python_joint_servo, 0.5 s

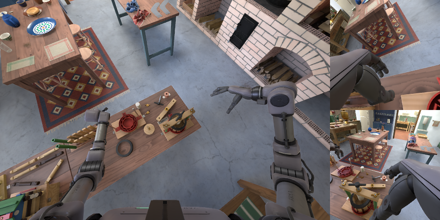R joints 16 47 116 84 -85 9, 461 -291 458, -26 42 -87, 86 52 0, 96, tips 15 -12 123, 26 105 124, 5 106 125, -16 106 122, -40 102 103. L joints 11 19 67 -3 -60 51, 485 491 136, -9 -12 -99, -62 -77 15, 42, tips 15 -19 124, 23 -75 125, 5 -75 125, -11 -40 66, -27 -38 59. Torso joints 694. Base. Head 0 69. Camera 216 0 981, 36 0 -93, 0 -100 0
right.servo_j([0.272, 0.813, 2.029, 1.474, -1.492, 0.153])
right.gripper.move(0.096)
right.move_thumb(0.015, -0.012, 0.123)
right.move_index(0.026, 0.105, 0.124)
right.move_middle(0.005, 0.106, 0.125)
right.move_ring(-0.016, 0.106, 0.122)
right.move_little(-0.040, 0.102, 0.103)
left.servo_j([0.198, 0.337, 1.175, -0.046, -1.050, 0.895])
left.gripper.move(0.042)
left.move_thumb(0.015, -0.019, 0.124)
left.move_index(0.023, -0.075, 0.125)
left.move_middle(0.005, -0.075, 0.125)
left.move_ring(-0.011, -0.040, 0.066)
left.move_little(-0.027, -0.038, 0.059)
torso.move(0.694)
base.move(0.000, 0.000, 0.000)
head.move(0.001, 1.199)

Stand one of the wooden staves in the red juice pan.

right.servo_j([0.272, 0.813, 2.029, 1.473, -1.493, 0.153])
left.servo_j([0.093, 0.437, 1.304, 0.065, -1.038, 0.847])
left.move_middle(0.005, -0.076, 0.125)
left.move_ring(-0.012, -0.040, 0.065)
